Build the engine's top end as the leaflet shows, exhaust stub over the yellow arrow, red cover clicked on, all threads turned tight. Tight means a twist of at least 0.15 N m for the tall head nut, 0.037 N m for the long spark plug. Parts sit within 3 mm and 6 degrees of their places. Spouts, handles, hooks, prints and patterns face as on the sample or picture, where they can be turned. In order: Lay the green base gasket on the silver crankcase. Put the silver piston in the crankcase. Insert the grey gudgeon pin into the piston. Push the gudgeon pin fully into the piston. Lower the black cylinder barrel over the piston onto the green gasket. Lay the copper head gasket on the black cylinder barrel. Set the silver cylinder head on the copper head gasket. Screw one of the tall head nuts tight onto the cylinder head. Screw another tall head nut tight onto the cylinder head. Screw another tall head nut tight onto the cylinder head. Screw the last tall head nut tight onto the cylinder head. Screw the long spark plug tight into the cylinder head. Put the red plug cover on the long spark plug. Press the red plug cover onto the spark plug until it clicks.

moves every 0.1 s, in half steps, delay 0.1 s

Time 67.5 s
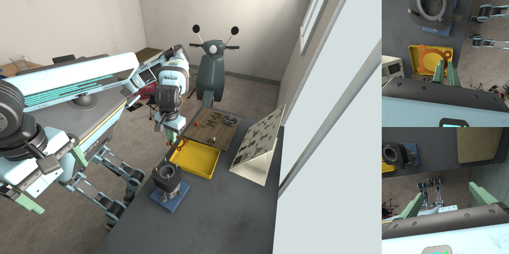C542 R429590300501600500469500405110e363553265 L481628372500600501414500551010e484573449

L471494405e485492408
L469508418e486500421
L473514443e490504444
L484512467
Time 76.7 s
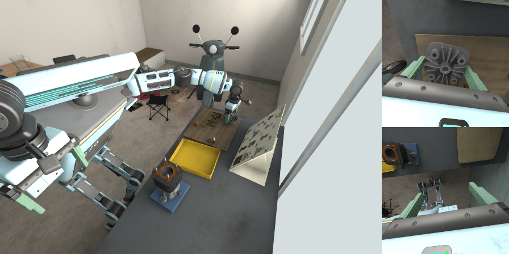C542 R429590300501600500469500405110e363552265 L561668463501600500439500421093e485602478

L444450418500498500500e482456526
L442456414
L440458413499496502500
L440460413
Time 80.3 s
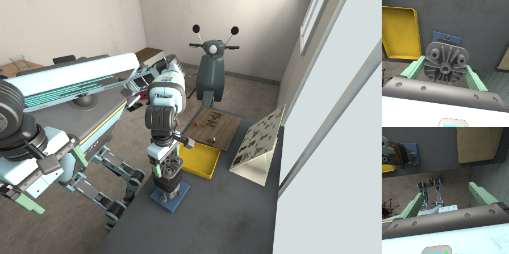C542 R429590300501600500469500405110e363553265 L479628343500600500448500414093e480573420

L499512502
L500512500
L500520500e501502498
L500530500
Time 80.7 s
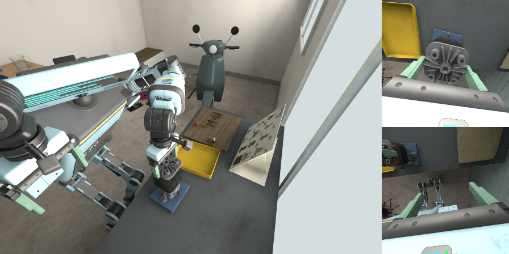C542 R429590300501600500469500405110e363553265 L478631343499600500448500414093e481575421

L500534500
L500530500
L500520500
L499512502
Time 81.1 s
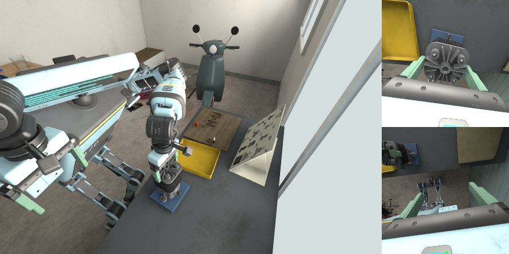C542 R429590300501600500469500405110e363553265 L479638343499600500448500414093e482577420

hold
hold
L500504500
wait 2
L500502500
L500500500500500500511
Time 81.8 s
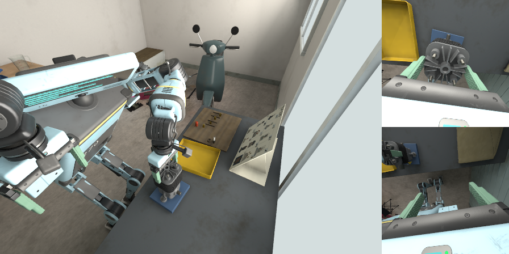C542 R429590300501600500469500405110e363553265 L478639343500600500448500414093e482578420

hold
hold
hold
L500498500
L500488500
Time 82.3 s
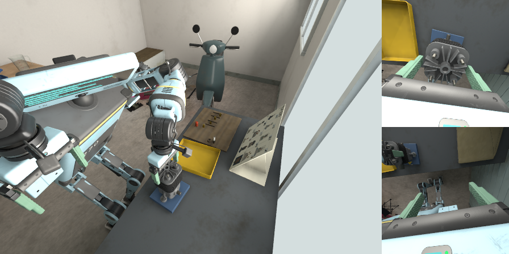C542 R429590300501600500469500405110e363553265 L478639343500600500448500414104e482578420

L500474500
L501450503
L504434512500498500500e488468514
L515444542500492500500e496468541
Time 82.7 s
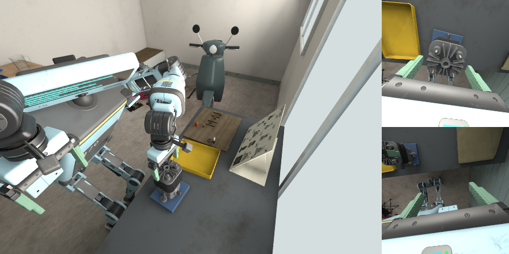C542 R429590300501600500469500405110e363553265 L479631344500600500448500414104e481575421

L528468572500484500460e508478571
L534494591500480500460e514492589
L536512597502480501460e513502594
L536524597502478501460e518524595
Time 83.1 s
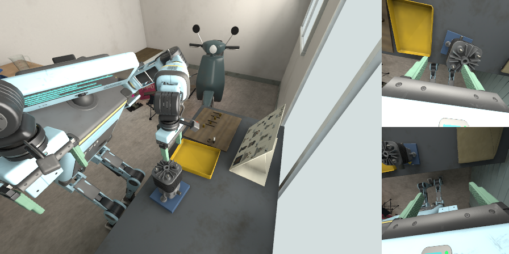C542 R429590300501600500469500405110e363553265 L484626360500600500459500409075e482571434

L537528595500476500460e518538595
L537534595500478500465
L535536594500478500500
L534538591502478501500
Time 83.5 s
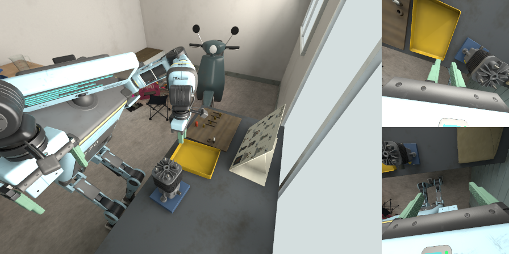C542 R429590300501600500469501405110e363553265 L492633380500600499474499403019e485577455

L534538591502480501500e488524581
L536536592500480500500e483524578
L536536592500478500500e478528582
L533538593500478500500e475530575
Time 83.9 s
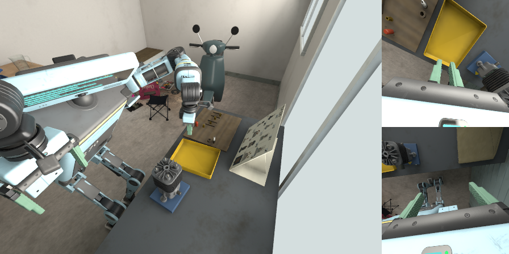C542 R429590300501600500469501405110e363553265 L501642403500600499493499400019e481585478

L534538591500480500500
L536536592503480499500
L535536594503478499500
L536536592500478500500
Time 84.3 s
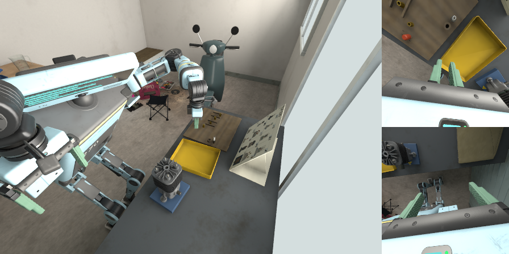C542 R429590300501600500469501405110e363553265 L508649420500600500506500400019e477590489

L536538592500478500500e465524551
L534542591500478500500
L532542587501476498500
L529546578501478498500
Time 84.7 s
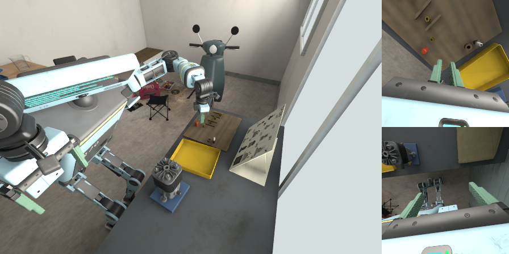C542 R429590300501600500469500405110e363553265 L515657440500600499523499403019e470596501

L525548566500482500500
L516540540500488500500
L508530517501492498500
L501516506
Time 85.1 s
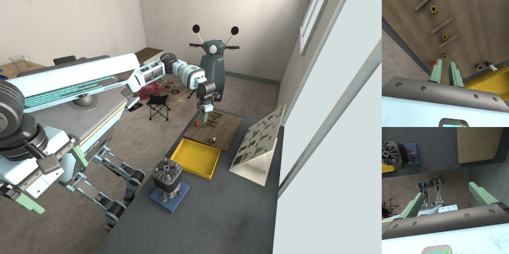C542 R429590300501600500469500405110e363553265 L520666452500600499534499406019e465602506

hold
hold
hold
L501512498
L501526498e506500495
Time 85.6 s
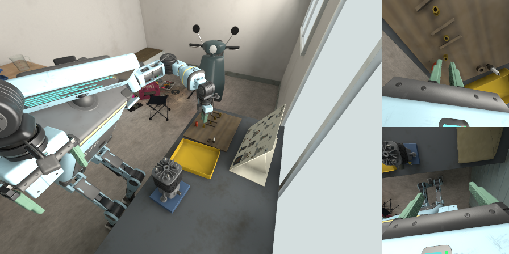C542 R429590300501600500469500405110e363553265 L520668452501600499535499406019e465603506

L500540500e506502495
L500546500
L500540500
L500526500
